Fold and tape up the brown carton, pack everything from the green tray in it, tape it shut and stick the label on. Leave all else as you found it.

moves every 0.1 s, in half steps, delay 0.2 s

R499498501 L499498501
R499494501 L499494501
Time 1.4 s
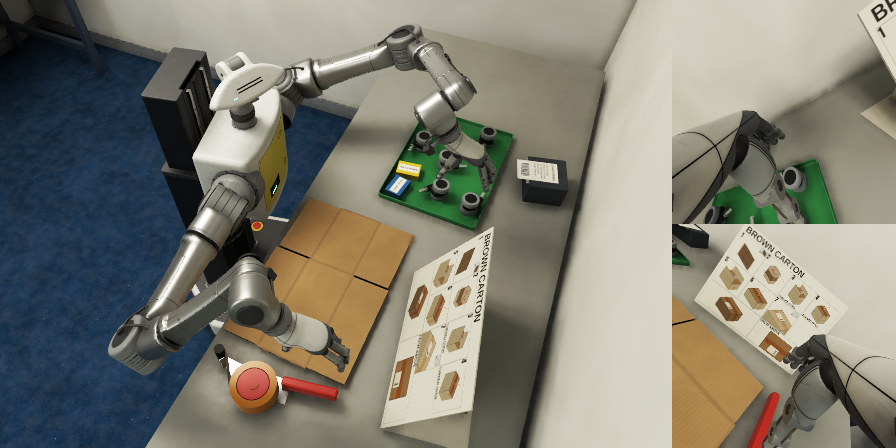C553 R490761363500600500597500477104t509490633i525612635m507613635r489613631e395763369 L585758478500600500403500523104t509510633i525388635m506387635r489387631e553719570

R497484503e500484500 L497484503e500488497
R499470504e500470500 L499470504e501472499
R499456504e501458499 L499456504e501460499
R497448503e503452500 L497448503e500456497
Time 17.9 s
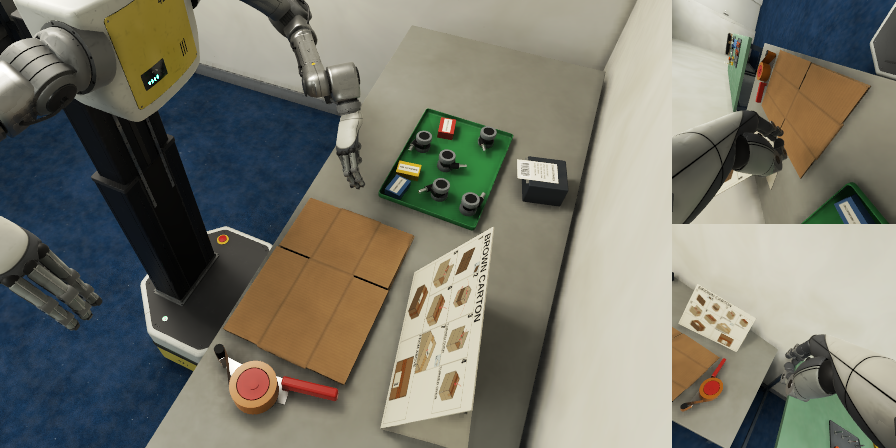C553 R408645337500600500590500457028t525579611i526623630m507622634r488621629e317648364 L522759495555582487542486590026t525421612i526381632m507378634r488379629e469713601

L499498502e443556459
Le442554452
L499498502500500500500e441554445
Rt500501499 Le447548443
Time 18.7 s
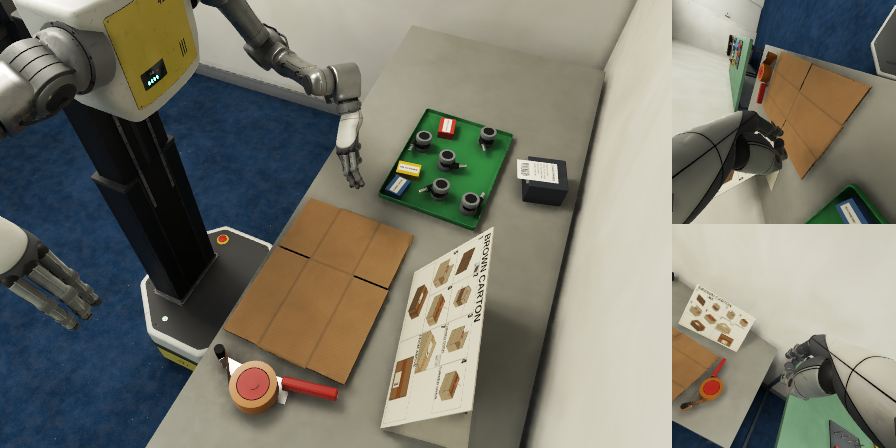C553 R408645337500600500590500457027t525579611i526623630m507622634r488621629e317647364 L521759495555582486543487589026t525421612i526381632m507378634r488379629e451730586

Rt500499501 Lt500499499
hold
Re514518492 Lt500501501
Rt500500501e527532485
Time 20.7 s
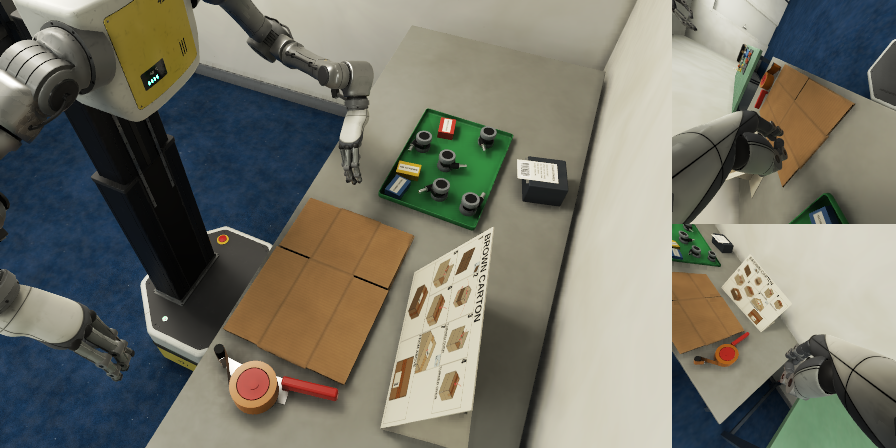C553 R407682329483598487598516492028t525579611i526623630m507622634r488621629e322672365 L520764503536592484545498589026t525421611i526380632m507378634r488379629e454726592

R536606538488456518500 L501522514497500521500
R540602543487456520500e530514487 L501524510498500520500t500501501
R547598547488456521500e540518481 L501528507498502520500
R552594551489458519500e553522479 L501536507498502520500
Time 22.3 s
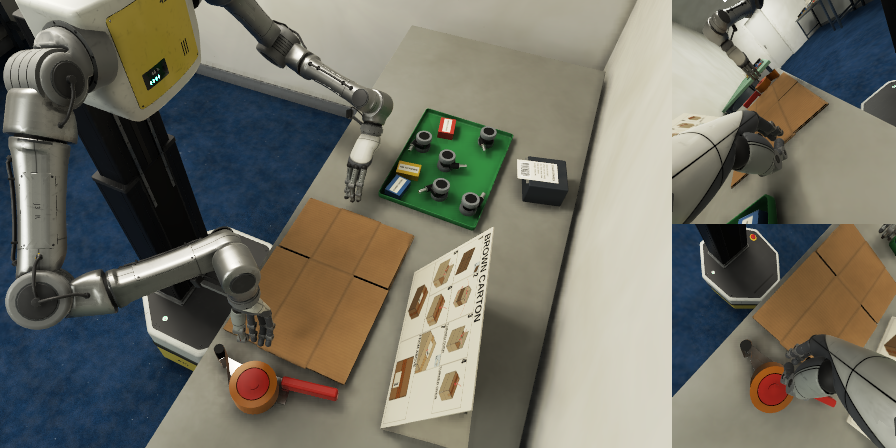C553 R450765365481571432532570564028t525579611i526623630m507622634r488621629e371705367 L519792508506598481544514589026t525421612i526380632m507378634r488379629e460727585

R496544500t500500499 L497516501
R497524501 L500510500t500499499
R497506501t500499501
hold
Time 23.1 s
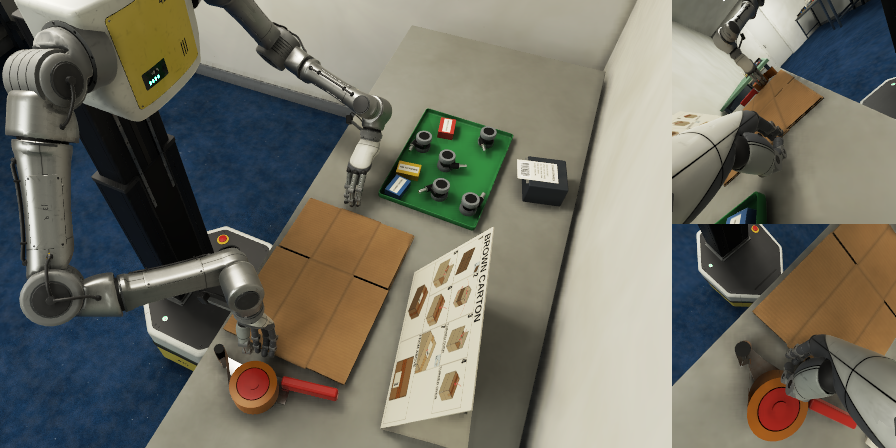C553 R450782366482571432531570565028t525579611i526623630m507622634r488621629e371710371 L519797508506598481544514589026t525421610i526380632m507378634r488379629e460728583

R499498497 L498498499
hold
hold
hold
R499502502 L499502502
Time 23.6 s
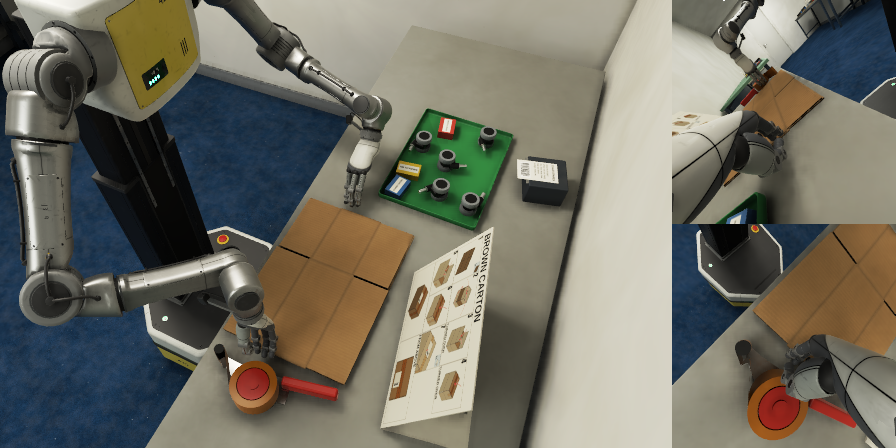C553 R450782365482571432531569565028t525579611i526623630m507622634r488621629e371710371 L519797507506598481544514589026t525421611i526380632m507378634r488379629e460728583

R499506502 L499506502
R497508501 L497508501
R497508501 L497508501
R499508502 L497510501
R498510503t500501499 L497510501
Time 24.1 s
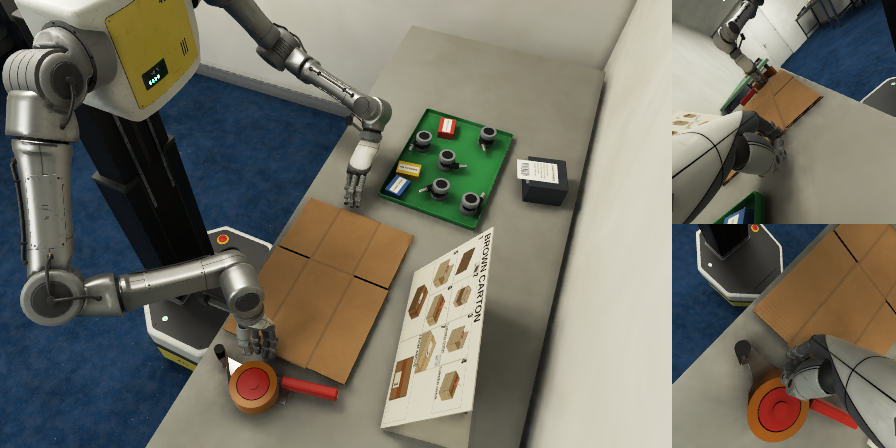C553 R450783365482571432531570565028t525579611i526623630m507622634r488621629e371710371 L519798507506598481544514589027t525421611i526380632m507378634r488379629e460728583

R496510503 L499508502
R497508501t500501499 L499508502t500499499
R497508501 L497510501
R497508501t500499501 L497510501t500499499
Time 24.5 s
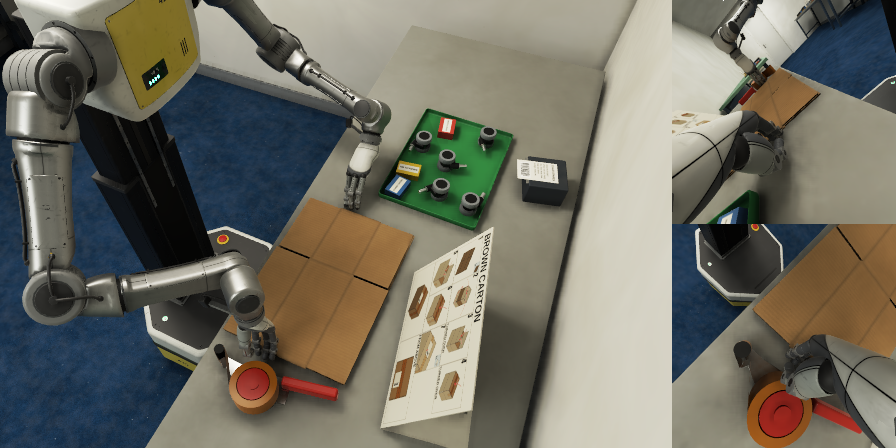C553 R450786366482571432531570565027t525579611i526623630m507622634r488621629e371711372 L519800508506598481544514589027t525421611i526380632m507378634r488379629e460728582

R499498502m499501500 L499498502i500492496m500502500
R498498499i501502499m499502500 L498496499t500501501m500503501
Rm499503499 Li501493496
Ri500501499m500504499 Li501500500
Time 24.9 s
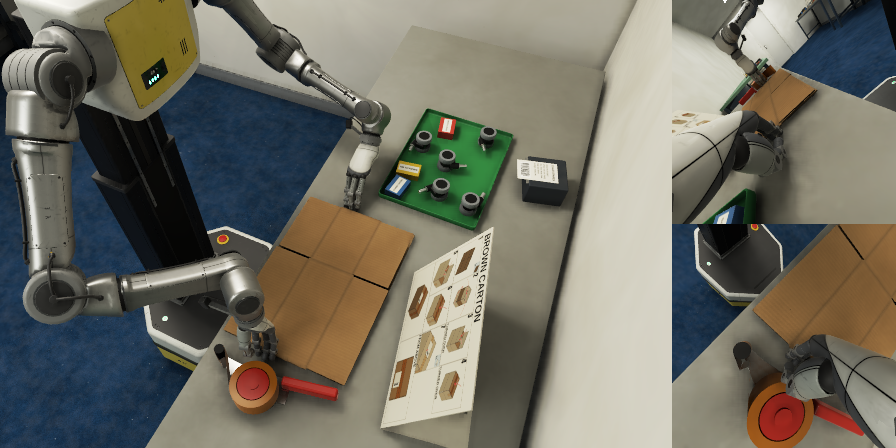C553 R450787366483571432532569565027t525579611i525623631m506621635r488621629e371711373 L519801508506598480543515589027t526420610i525378631m506377634r488379629e460728582

Li500502501m500500501
Rm501504499 Lm501499501
hold
R500500504i500504498m502504499 L496500500m501499500
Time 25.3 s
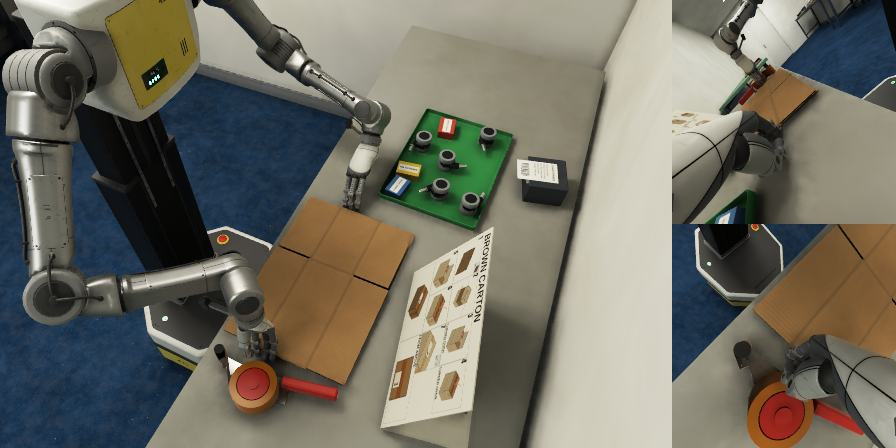C553 R450786366483571432532569565027t525579611i526621631m506622634r488621629e371711372 L519801507506598481544515589028t525421611i526376630m506378634r488379629e460728582

R502500513 L493500496503500499500i500499499m501500499
R503500515 L494500494m501501498
R503500511m500505498 L496500495m500503498
R504500514m499505498 L500500504i501495497m500503499
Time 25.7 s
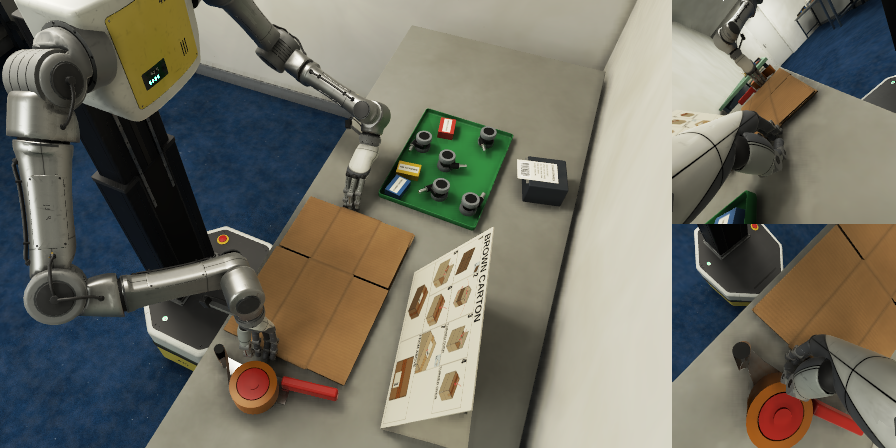C553 R451786366483571432532569565026t525579611i525620632m507622634r488621629e371712373 L518801507507598481544514589028t525421611i526378631m507376634r488379629e460729582

R508500523m498507498 L505500516i501492496m499501501
R514500533m497509497 L512500527m499499502
R518500537t500501499m497511497 L516500534m499501503
R519500540m498513496 L516500537i500493496m499502503
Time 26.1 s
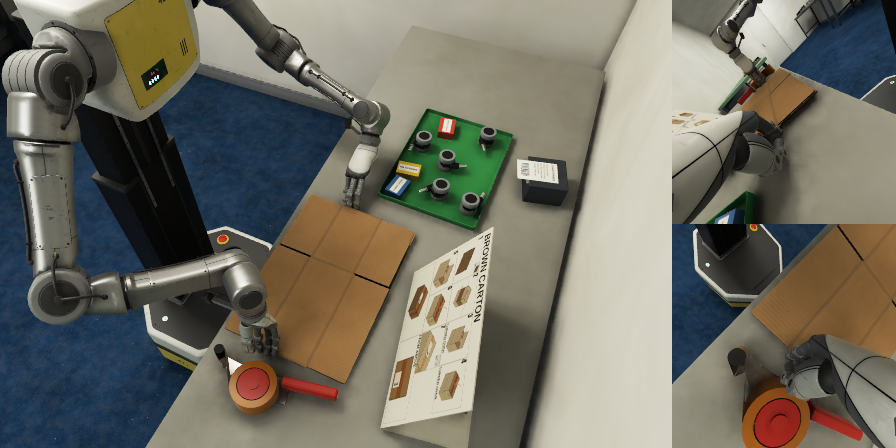C553 R451787369482571432532570565026t525579611i525621631m507620635r488621629e373713374 L519801508507598482544514589026t525421611i526378631m506380633r488379629e460728582

R519500545t500501499m500515495 L518500537t500499499i500493496m500503503
R517502544m503517494 L518500537
R518502542t500499501m505517493 L516500537t500499499i501493496m502505501
R515502538m506517493 L514500533i501493496m503504500
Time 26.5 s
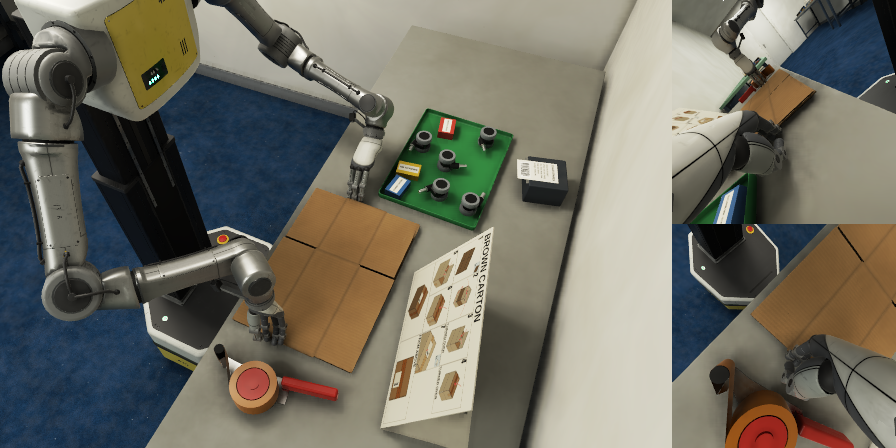C553 R455786377482571432532570564025t526580610i525621631m504620635r488621629e377716377 L522801516507598481544514589029t525421611i526376630m505376635r488379629e462726585

R512502532m506517493 L512500527t500501501i501493496m503502498
R505502516m503518493 L509498521m502501498
R495502497m499518493 L507496516i500493496m500501498
R487506486508498498500m495517494 L504496509i500494496m498502499
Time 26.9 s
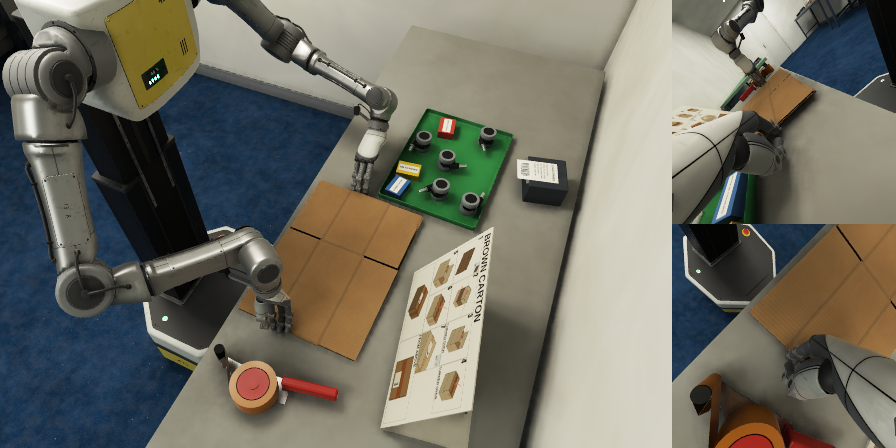C553 R459786383483571432532570564026t525579611i525621631m509621634r488621629e380718380 L526801523506598481544514589028t526420610i526375629m508376634r488379629e464724588

R488512484521500491500m491512496 Li499501501m498501501
R490516485527500488500m490505498 Li499505503
R492518486528500486500m492499501 Li500505502m500499501
R493518487529500484500m497491503 Li500504502
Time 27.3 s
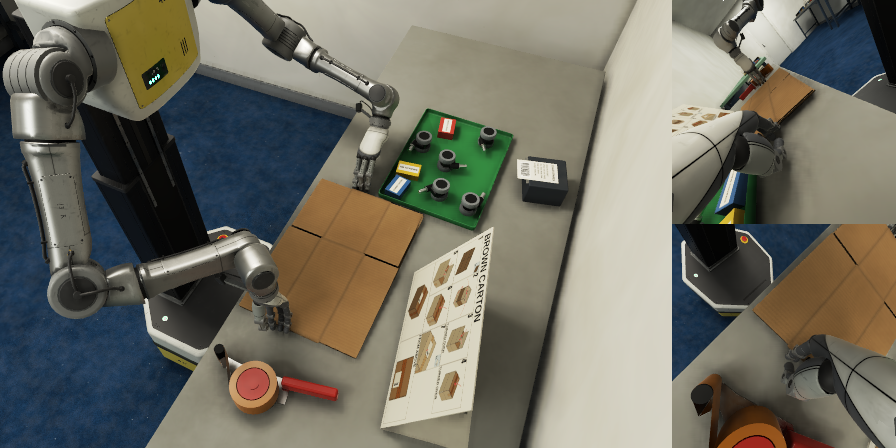C553 R458786382485575436533565568030t525579611i525621631m508629632r488621629e376716377 L527801525507598482544514589031t525421611i526370627m507378633r488379629e464724588

R493516487531500485500m504485505
R493516487530500487500m510482504
R492516489528500486500m506496501
R493516492529500484500m502506499
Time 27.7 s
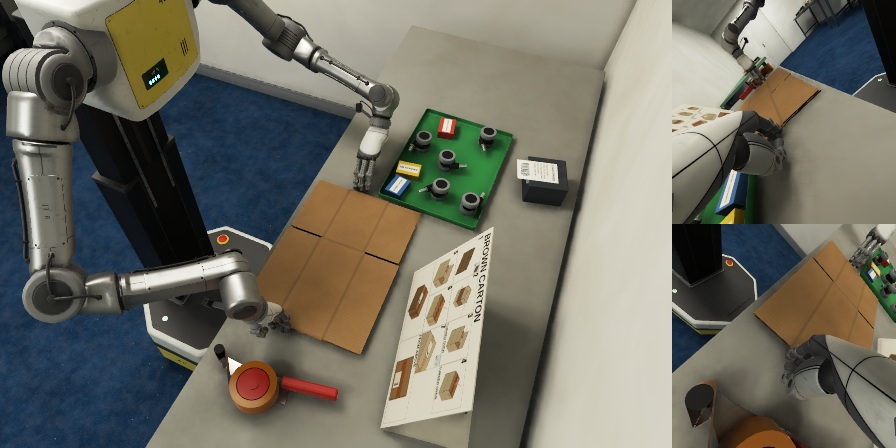C553 R457791380495590458539541582026t525579611i525621631m501621635r487621630e369713374 L527801525507598482544514589028t525421611i526376630m507378634r488379629e464724588

R494518494531500485500m498513497
R496520495531500485500t500501499m497516494
R496520495529502484500m496514494
R497518496529500484500t500501499m499503499 Lt500499499
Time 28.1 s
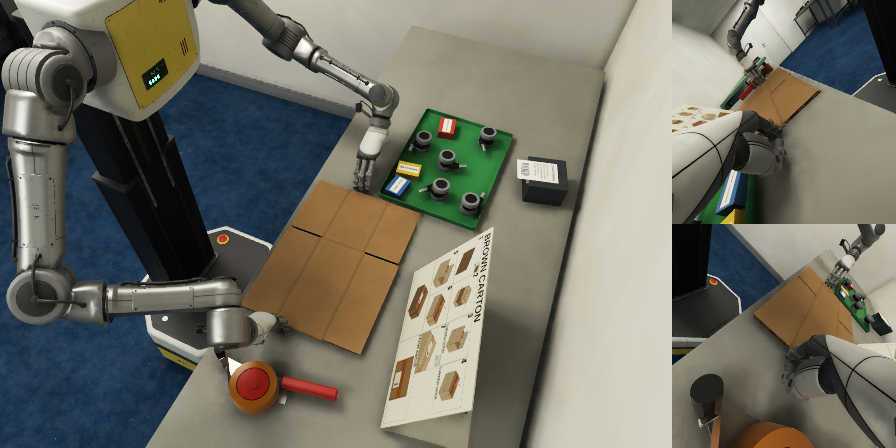C553 R456795379505598480542516589026t525579611i525621631m507620635r488621629e365711373 L527801525507598482544513589028t525421611i526376630m507378634r488379629e464724589

R498518499531500485500m501494502
R500512500522500489500t500499501m503490503 Lt500499499
Rm502494502
Lt500501501
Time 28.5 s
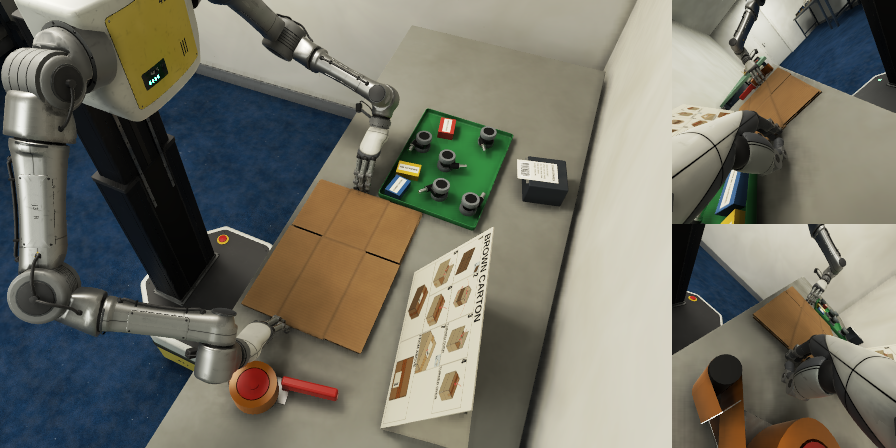C553 R456800379517599502543491590029t526580610i525621631m505628632r488621629e366713374 L527801525507598482544513589027t525420611i526376630m507378634r488379629e464724588

hold
hold
R504500505500498500500 L494500503500498500500
R514502508500496500500 L486502504500494500500
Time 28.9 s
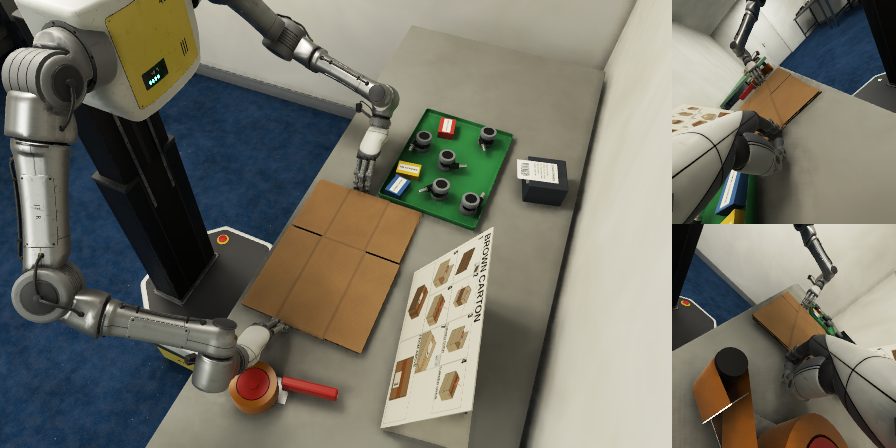C553 R457801379519598506543486589027t525579611i525622631m507622634r488621629e366713375 L527801525507598482544513589028t525421611i526376630m507378634r488379629e464724589

R513502510 L487502502
R505500507 L490502497
R501498507i501505497m499501500 L494500494i501498499m500501501
R501496507i502507496m499503499 L495500493i502497499m500501501
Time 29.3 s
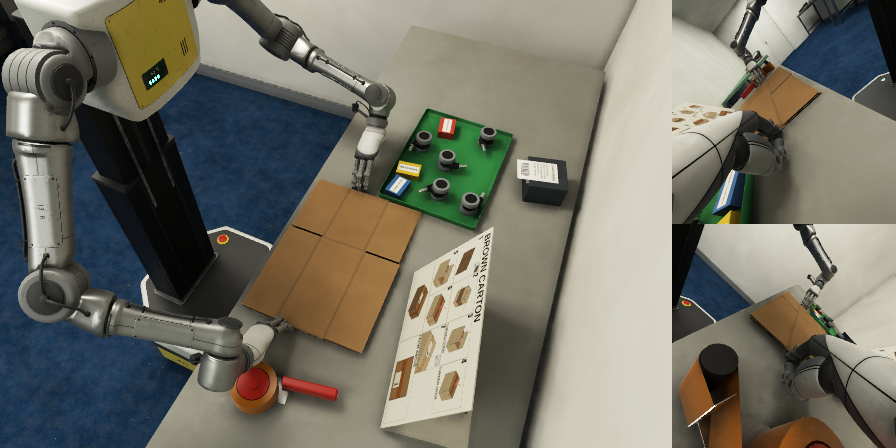C553 R459801380518598506541486590026t525579611i525620632m507621635r488621629e369714375 L525801525507598482541514590028t525421611i525378631m506377634r488379629e462724590

R501488507m499506499 L497502494m500500501
R502476508i502508497m499509498 L496504495i503494497m500498500
R502472508m499512497 L494504494i503489494m499496500
R503476511t500500499m499514495 L493504492i503487493m499494499
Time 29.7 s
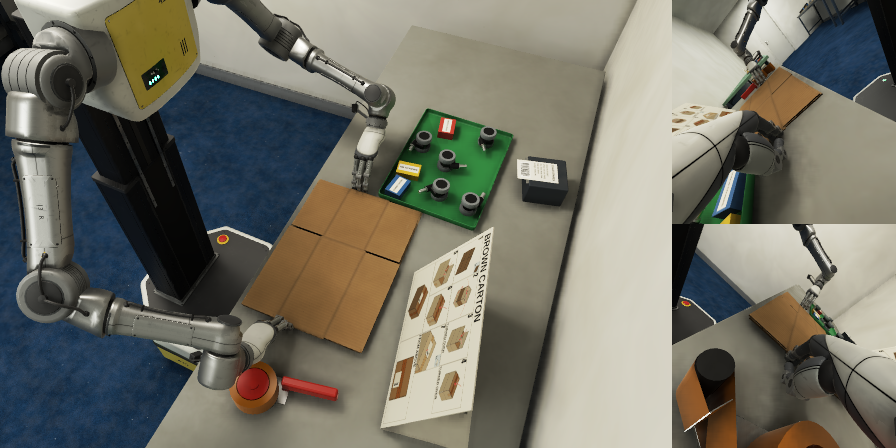C553 R459800381518598506542487590024t525579611i525619632m506619635r488621629e368714375 L525801525507598481541514590025t525421611i525381632m507380635r488379629e462724590

R504484514i503513494m499516494 L494506490i502490495m498491498
R506488515t500501499i503512495 L493506487t500500499i501492496m498489496
R505490516t500501499i502509496m499516494 L492506486m498487495
R505488519 L493506484t500499499i501492496m498484494
